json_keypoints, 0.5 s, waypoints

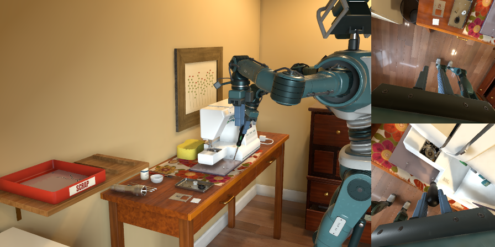R 522 -143 948, 30 -3 -95, 68 -69 24, 25. L 358 328 1095, 1 0 -100, 1 -100 0, 24. Base. Camera -138 1598 1382, 48 -85 -21, -87 -49 -2
{"right": {"points": [486.3, -139.3, 1062.8, 507.0, -127.4, 943.1, 537.7, -158.8, 953.8]}, "left": {"points": [357.4, 328.3, 1215.3, 358.3, 305.6, 1095.4, 358.0, 349.9, 1095.2]}, "base": [0.0, 0.0, 0.000]}

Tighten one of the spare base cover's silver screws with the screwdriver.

{"right": {"points": [485.2, -140.7, 1060.9, 523.4, -135.0, 946.8, 519.3, -154.8, 946.2]}, "left": {"points": [357.6, 328.0, 1215.0, 358.5, 305.1, 1095.1, 358.2, 349.9, 1094.9]}, "base": [0.1, 0.0, 0.000]}
